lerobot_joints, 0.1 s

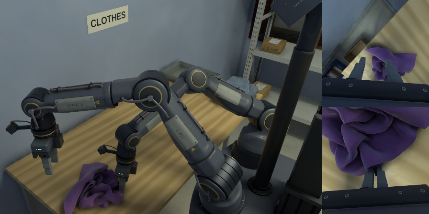R joints -43 76 22 62 -36 57 43, 386 292 15, 3 15 -99, 51 -85 -12, 6. L joints -3 36 -47 61 7 81 2, 502 476 197, -3 4 -100, 61 -79 -5, 45. Torso joints 459. Base. Camera -135 801 842, 48 -68 -55, -80 -59 3
{"right_j1.pos": -43.3, "right_j2.pos": 76.1, "right_j3.pos": 21.9, "right_j4.pos": 61.9, "right_j5.pos": -36.3, "right_j6.pos": 57.1, "right_j7.pos": 43.2, "right_grip.pos": 6, "left_j1.pos": -3.1, "left_j2.pos": 35.8, "left_j3.pos": -47.3, "left_j4.pos": 60.8, "left_j5.pos": 6.5, "left_j6.pos": 81.0, "left_j7.pos": 2.1, "left_grip.pos": 40, "t1.pos": 458.7, "forward.pos": 0.0, "left.pos": 0.0, "turn_left.pos": 0.0}

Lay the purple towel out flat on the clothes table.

{"right_j1.pos": -43.4, "right_j2.pos": 76.4, "right_j3.pos": 21.7, "right_j4.pos": 61.7, "right_j5.pos": -36.4, "right_j6.pos": 57.4, "right_j7.pos": 43.3, "right_grip.pos": 6, "left_j1.pos": -3.1, "left_j2.pos": 35.9, "left_j3.pos": -47.3, "left_j4.pos": 60.7, "left_j5.pos": 6.5, "left_j6.pos": 81.0, "left_j7.pos": 2.1, "left_grip.pos": 40, "t1.pos": 458.5, "forward.pos": 0.0, "left.pos": 0.2, "turn_left.pos": 0.0}
